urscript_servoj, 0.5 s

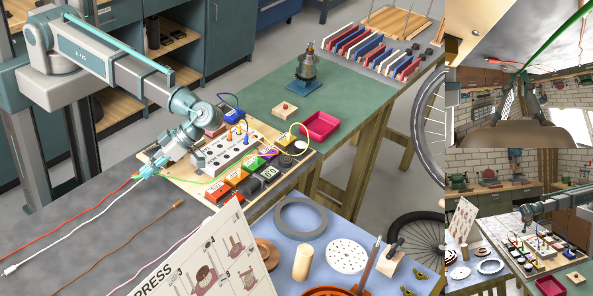R joints -2 87 87 83 -41 -112 -54, 593 -117 64, -38 -63 -68, 79 -61 12, 5. Torso joints 624. Camera 1369 -743 960, -49 60 -63, 75 66 5
servoj([-0.0418, 1.5136, 0.087, 0.083, -0.7177, -1.9465, -0.9412])
rq_move(242)
set_torso([0.624])

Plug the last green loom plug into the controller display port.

servoj([-0.1786, 1.7484, 0.077, 0.074, -0.6928, -1.9510, -0.4987])
rq_move(255)
